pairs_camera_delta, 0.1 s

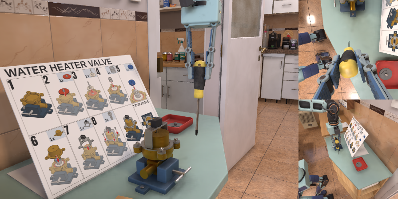R 135 -76 693, -1 100 10, -92 -5 39, 31. Base. Camera 1157, -3 -97 -23

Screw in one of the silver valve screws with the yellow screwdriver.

position x=-23 y=-10 z=-44 rotation rx=+1.6 ry=+3.3 rz=-0.2 grip=-9 | base forward=+0 left=+0 turn_left=+0.0
